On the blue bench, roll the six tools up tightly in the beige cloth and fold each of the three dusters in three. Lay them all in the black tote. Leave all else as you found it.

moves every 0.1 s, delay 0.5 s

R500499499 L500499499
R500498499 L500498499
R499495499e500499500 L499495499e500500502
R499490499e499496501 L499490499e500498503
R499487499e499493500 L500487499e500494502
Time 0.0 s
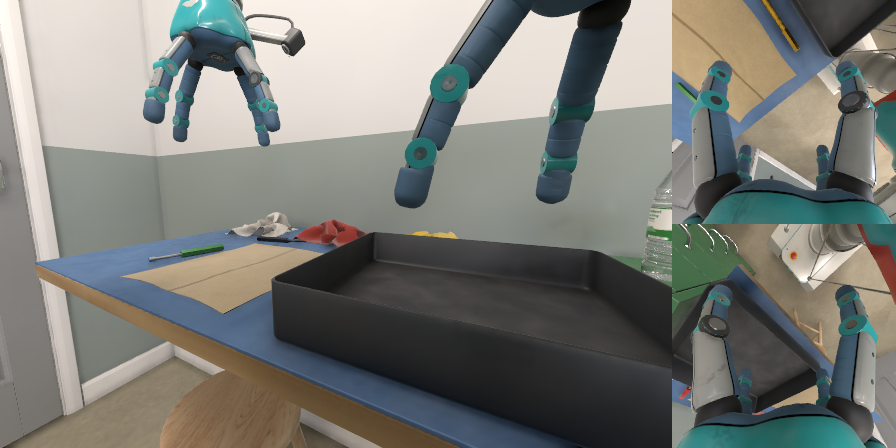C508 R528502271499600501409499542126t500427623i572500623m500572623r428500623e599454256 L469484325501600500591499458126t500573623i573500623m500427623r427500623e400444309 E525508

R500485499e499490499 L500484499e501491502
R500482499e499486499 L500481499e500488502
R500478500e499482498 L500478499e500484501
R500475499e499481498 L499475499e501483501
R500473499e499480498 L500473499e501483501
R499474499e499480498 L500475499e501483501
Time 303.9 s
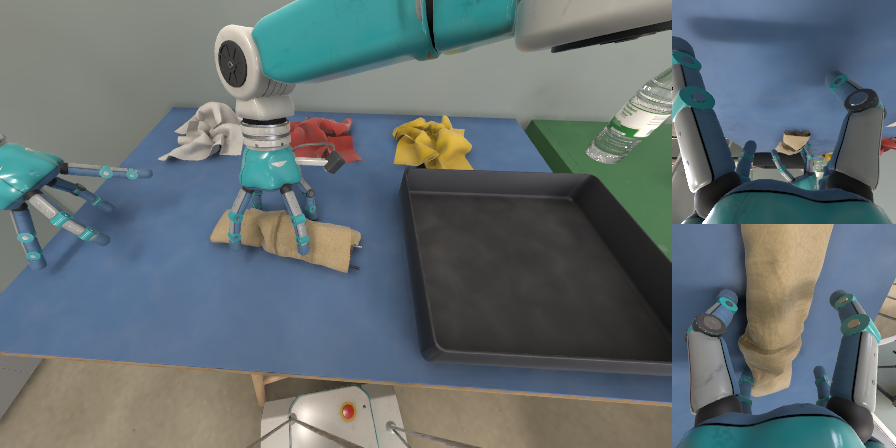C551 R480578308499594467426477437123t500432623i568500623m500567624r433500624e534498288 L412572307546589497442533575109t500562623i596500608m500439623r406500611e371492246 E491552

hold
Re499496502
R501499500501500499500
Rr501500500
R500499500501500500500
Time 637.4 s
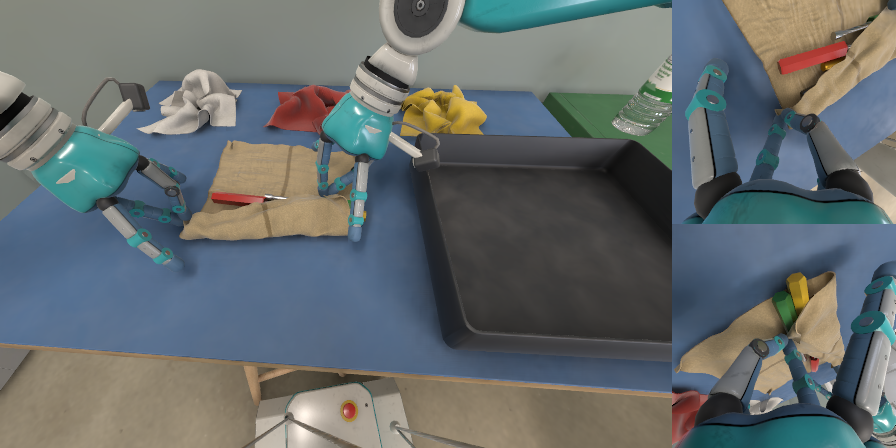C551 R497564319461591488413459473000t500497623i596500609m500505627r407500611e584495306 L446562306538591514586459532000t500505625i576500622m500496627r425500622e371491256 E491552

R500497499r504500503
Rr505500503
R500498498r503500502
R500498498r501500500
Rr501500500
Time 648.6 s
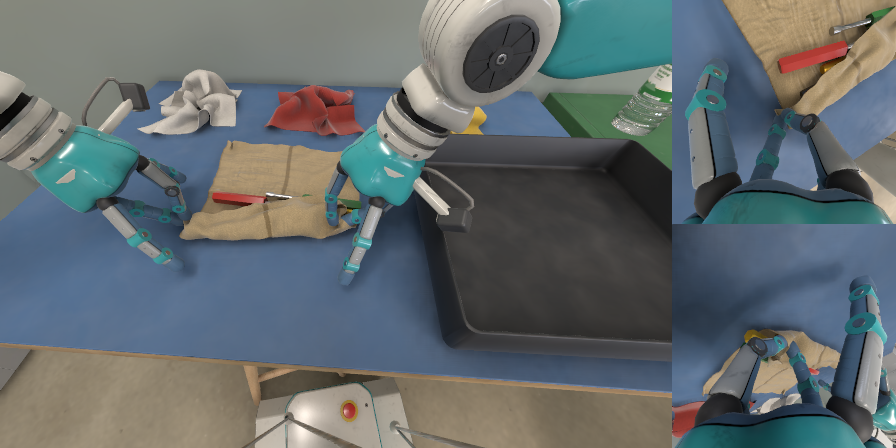C551 R504563302459591500409459501000t500497623i583500618m500510627r412500615e596499298 L449561304539591514586459531000t500505625i576500622m500496627r425500622e373490256 E491552

R501492497t500510494i497500502m500477486r504500503
R501494497m500475485r504500502
R501495498t500512493i499500500m500474484r503500502
Rt500513492i498500501m500473482r503500501
Rt500513491i497500501m500472481r504500502
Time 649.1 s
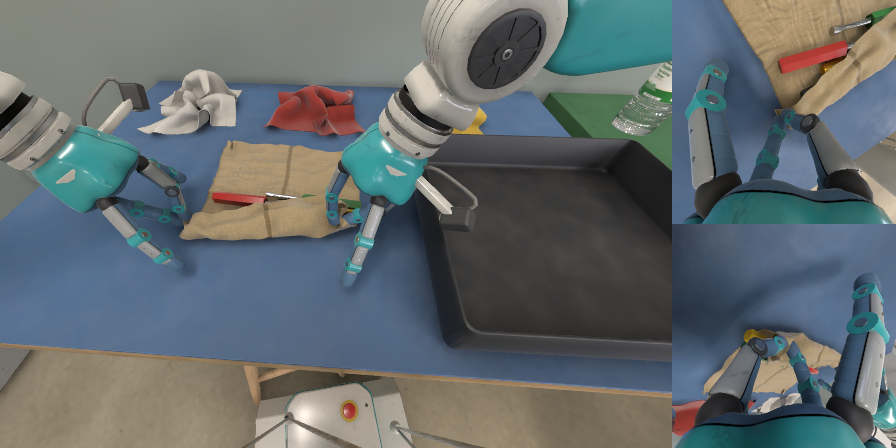C551 R505562302459591500409459501000t500498623i585500617m500510627r414500616e597498298 L449561304539591514586459531000t500505625i576500622m500496627r425500622e373490255 E491552

Ri496500502
Ri495500502r504500502
R500498498500500499500i496500502 L501497498500501501500
R501497497500500497500 L500494495499503502500
R501495495500500495500i498500501 L500490492499505504500
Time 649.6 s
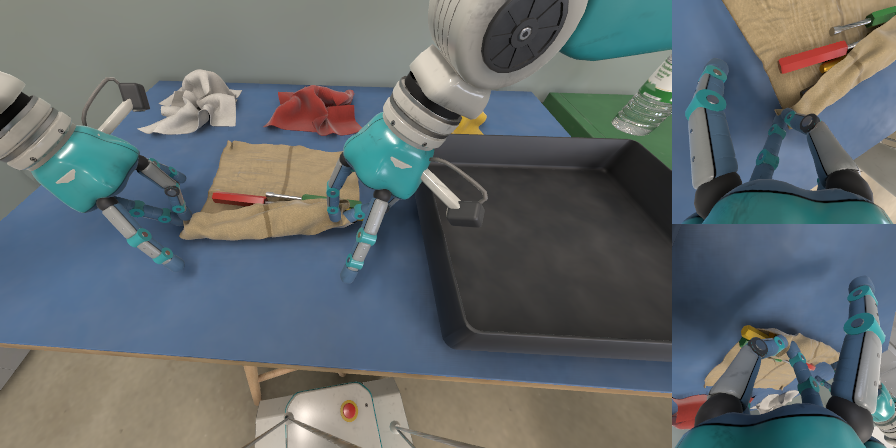C551 R505560301459591500409459501000t500498623i582500619m500510627r420500619e597497298 L449561304539591514586459531000t500505625i576500622m500496627r425500622e373490255 E491552

R501494493500500494500 L500486490499506505500
R502494491500500493500 L501486487499508506500
R502495491500500492500r501500500 L500487485498509507500
R501497491500500491500 L500491483498509508500
R501499491500500491500 L501496482499510508500
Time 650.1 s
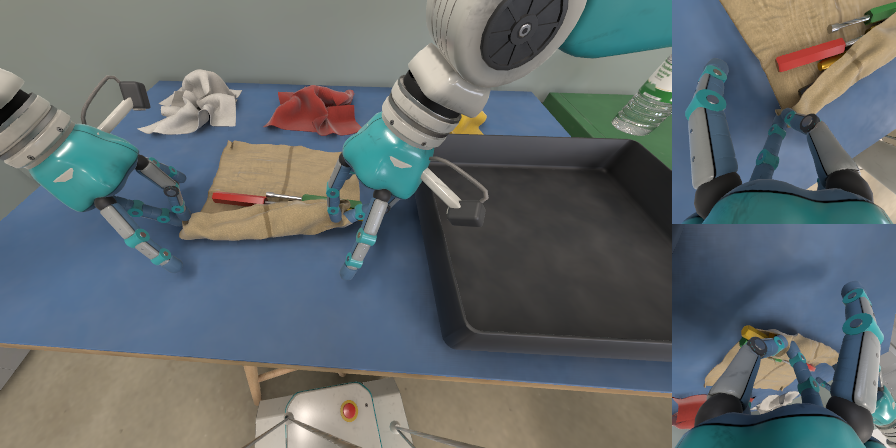C551 R505559300463593500407463501000t500498622i576500621m500510626r424500622e596496299 L449559302536593511588462527000t500505625i576500622m500496627r425500622e373488256 E491552

R502500491500500492500 L501500481499511508500
R501501491500500492500 L501502481499512508500
R501501491500500491500 L501504481499511509500
R501502491500500491500 L500505482500508509500
R501503492500500492500 L500506483500506508500
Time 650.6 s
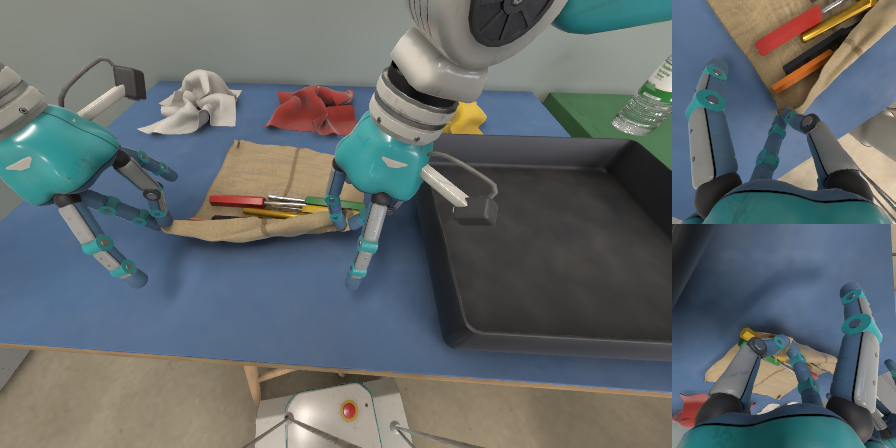C551 R506558296476597500403476501000t500497623i576500622m500510626r425500622e589494302 L449555295526597504595474515000t500505625i576500622m500496627r425500622e374484260 E491552

R501502493500500493500 L501507484500506508500
R500502494500500494500 L501506487501505507500
R500501495500500496500 L500504491501504506500
R500500496500500497500 L500502494
hold
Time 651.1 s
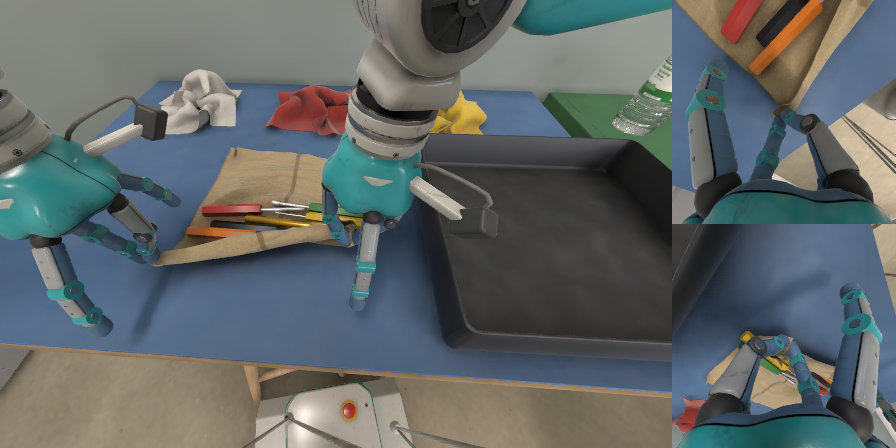C551 R505560294492600500400492500000t500497623i576500622m500510626r425500622e578495307 L446558287510599500599490498000t500505625i576500622m500495627r425500622e376486264 E491552

hold
hold
hold
R501500499 L500500499
R501502498 L500501498
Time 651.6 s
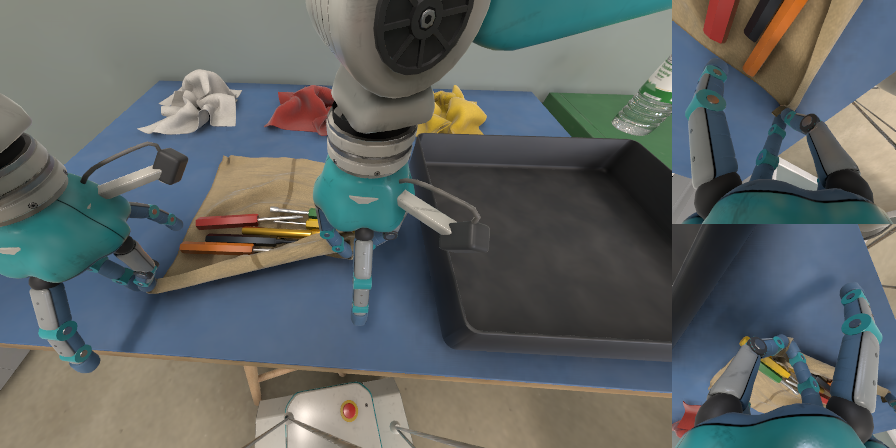C551 R507561289500600500400500502000t500497623i576500622m500510626r425500622e576495304 L449560280500600500599500489000t500505625i576500622m500495627r425500622e381487265 E491552

R501504497 L500502497
R500504496 L499503497
R500504496 L499503497
R501504496 L499502497
R501503497 L499501497
R501502497t500512493m500474484
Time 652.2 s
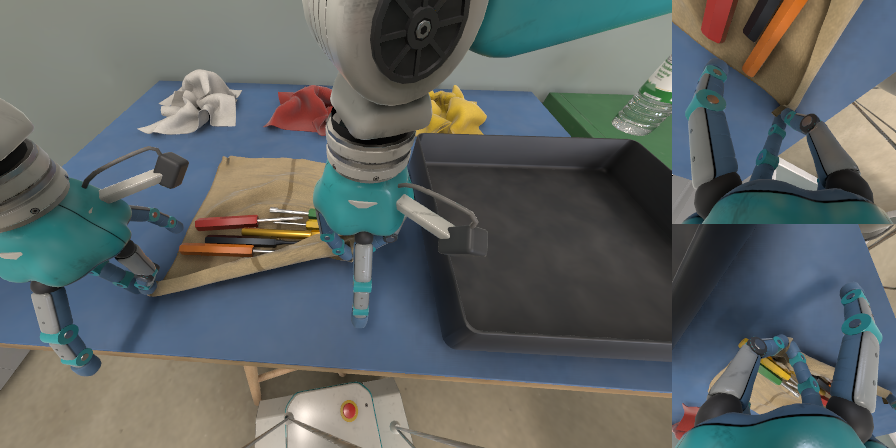C551 R508562289500600500400500501000t500497623i576500622m500510626r425500622e576495304 L449561280500600500599500490000t500505625i576500622m500495627r425500622e381488265 E491552

Rt500513492m500472482 L500500499
hold
L500499499
hold
Rr502500501
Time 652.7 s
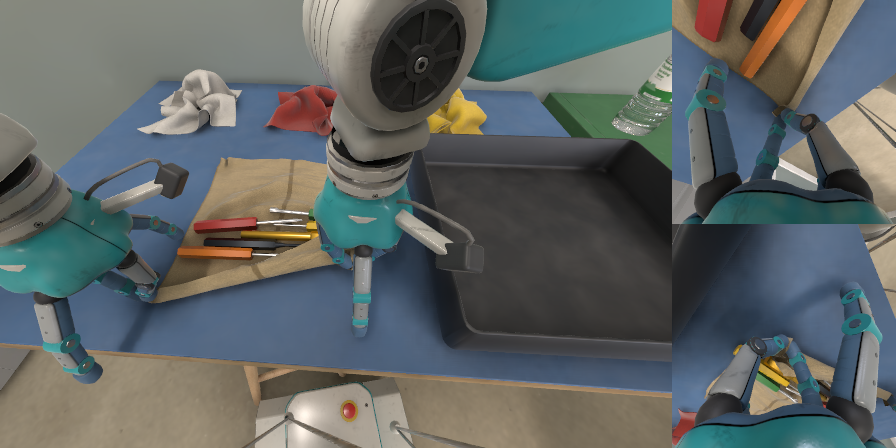C551 R508564288500600500400500501000t500497623i576500622m500510626r422500620e576497303 L448563278500600500599500490000t500505625i576500622m500495627r425500622e380489264 E491552

Rt500506495i505500498m500481487r499500500
Rt500492499i514500492m500498494r492500496
Rt500482501i512500493m500510497r485500490
Rt500481501i511500493m500513498r487500491
Ri510500492m500515500r490500493
Rt500495500m500508500r495500496
Rm500503500
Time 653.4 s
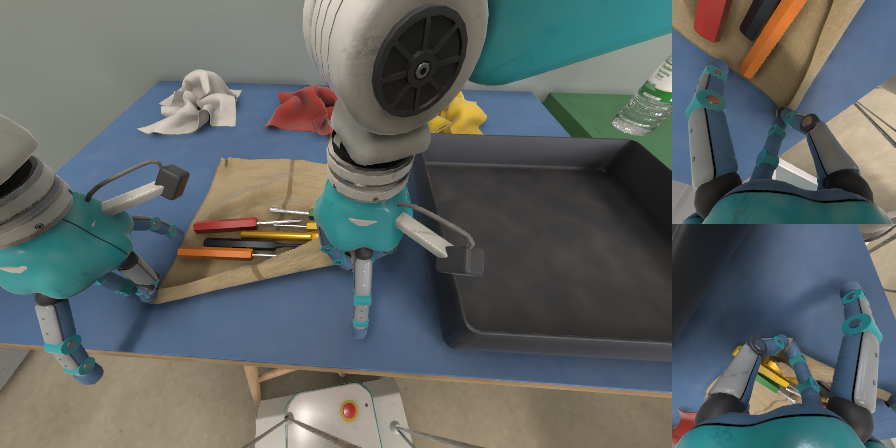C551 R508564288500600501400500501000t500497622i578500621m500510626r420500619e576497303 L448563278500600500599500490000t500505625i576500622m500495627r425500622e380489264 E491552

Rt500501500i503500498r499500499
hold
Rm500499500
hold
hold
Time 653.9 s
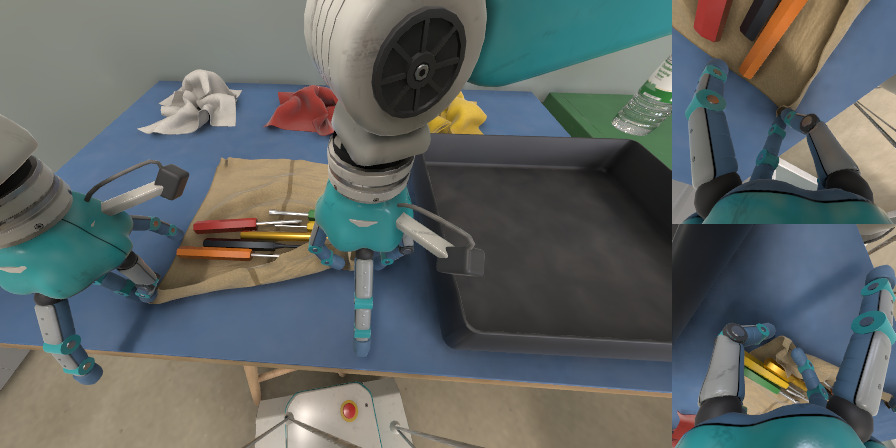C551 R508564287500600500400500501032t500478623i595500609m500522623r405500609e576497303 L448563278500600500599500490000t500505625i576500622m500495627r425500622e380489264 E491552

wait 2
R501494497
R502488494
R503481494501504500500
R503476495501509500500
R501475496500510500500
R501477497500510500500
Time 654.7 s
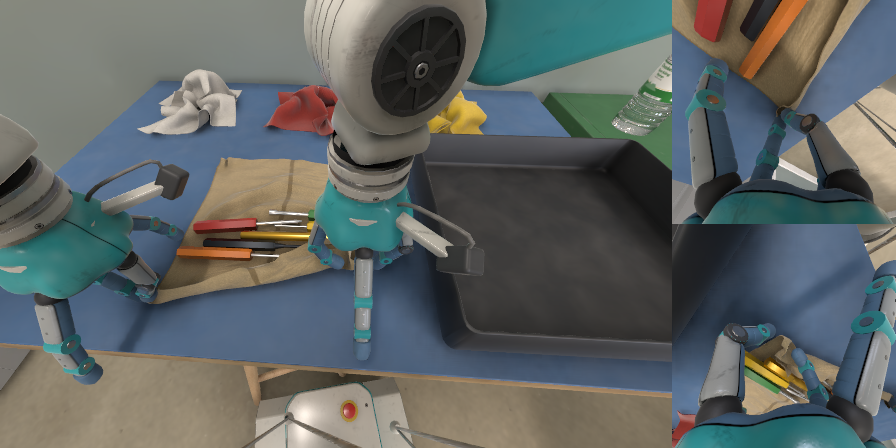C551 R508563287500600500400500502030t500478623i596500608m500522623r404500609e576497303 L448563278500600500599500490000t500505625i576500622m500495627r425500622e380489264 E491552

R501481498500508500500
R501486498500505500500
R500493499500503500500
hold
R500499499
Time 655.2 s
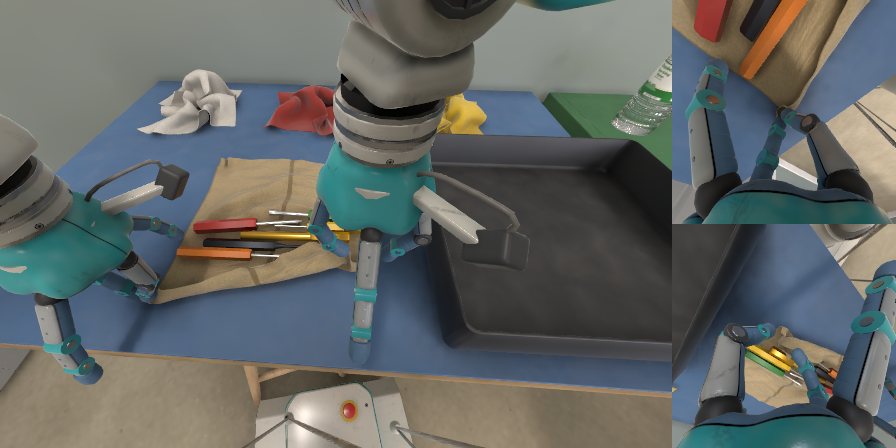C551 R509551285500600500402500517030t500478623i596500608m500522623r404500609e577493305 L448563278500600500599500490000t500505625i576500622m500495627r425500622e380489264 E491552

hold
R500499499t500503500m500497500
R496502502500498500500t500503499m500496499
R492505506500496500500t500502500m500498500
R487509510500494500500t500503499m500496499
R483512513500493500500t500508496i497500502m500489495r504500504
R482514514500493500500t500501500i499500500m500498500r499500500
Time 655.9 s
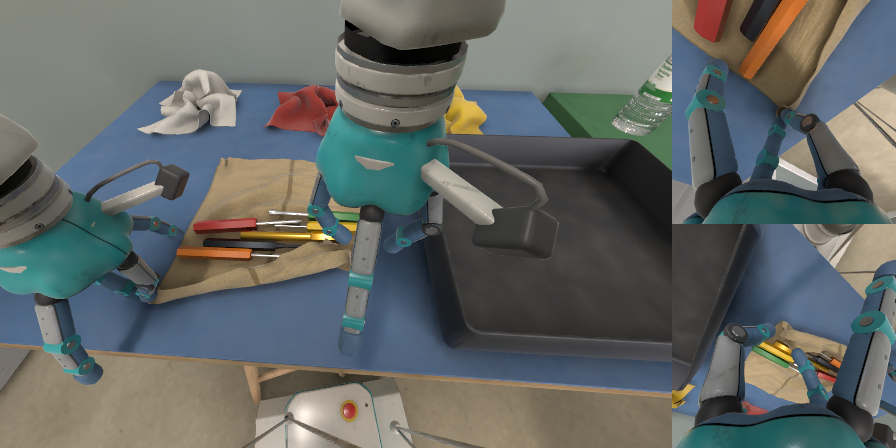C551 R509549285500600500402500521029t500479623i596500608m500521623r404500609e577492305 L448563278500600500599500490000t500505625i576500622m500495627r425500622e380489264 E491552

R484516513500493500500t500504498i498500502m500493497r503500502
R490518509t500495502i502500498m500506503r499500499
R495519504t500496502r498500498
R498516501r497500497
R500511499i503500497r497500497
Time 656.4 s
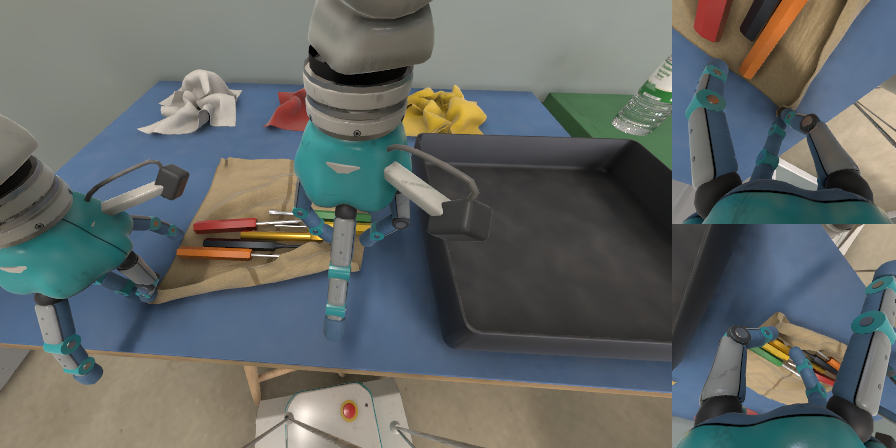C551 R501555291500600500401500510014t500486620i594500610m500513620r405500610e571493305 L448563278500600500599500490000t500505625i576500622m500495627r425500622e380489264 E491552

R501505499i503500497r497500497
hold
Ri503500497
hold
hold
